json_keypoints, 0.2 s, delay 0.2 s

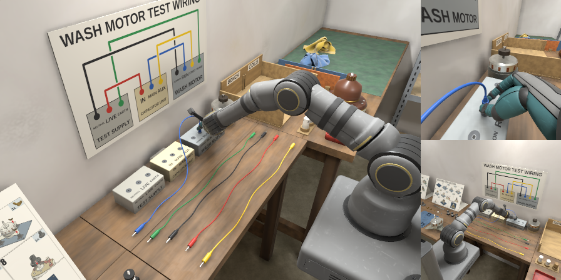R 690 -158 81, 68 -1 -73, 0 -100 1, 0, tips 14 31 104, 14 49 105, 5 37 53. Base. Camera 109 621 742, 46 -66 -60, -83 -56 0
{"arm": {"points": [608.8, -156.5, 169.1, 690.4, -147.7, 81.0, 690.3, -167.7, 81.2], "thumb": [14.0, 31.0, 104.1], "index": [14.1, 48.7, 105.0], "middle": [5.5, 37.3, 53.5]}, "base": [0.0, 0.0, 0.000]}

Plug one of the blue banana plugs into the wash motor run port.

{"arm": {"points": [609.3, -156.2, 166.0, 690.3, -147.0, 77.5, 690.3, -167.0, 77.6], "thumb": [13.0, 31.0, 104.1], "index": [14.1, 47.7, 105.0], "middle": [5.5, 37.2, 53.0]}, "base": [0.1, -0.3, 0.000]}
